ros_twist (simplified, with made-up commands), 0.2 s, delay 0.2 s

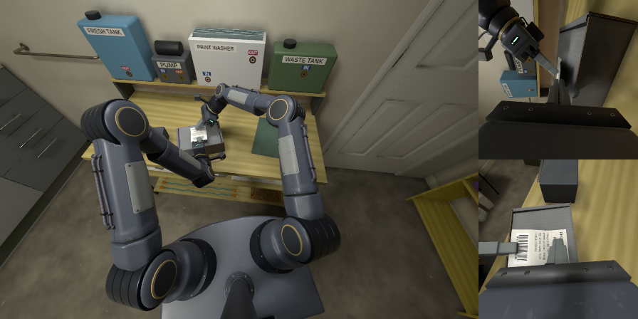R 634 70 92, -2 68 -74, 100 3 0, 0. L 546 68 96, 98 3 -21, -21 -1 -98, 0. Base. Camera 41 -15 674, 53 -11 -84, -21 -98 0

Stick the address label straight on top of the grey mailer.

right_twist: {linear: {x: 0.000, y: 0.000, z: 0.000}, angular: {x: 0.00, y: 0.00, z: 0.00}}
right_gripper: {position: 0.000}
left_twist: {linear: {x: 0.000, y: 0.000, z: 0.000}, angular: {x: 0.00, y: 0.00, z: 0.00}}
left_gripper: {position: 0.012}
cmd_vel: {linear: {x: 0.000, y: 0.000}, angular: {z: 0.00}}
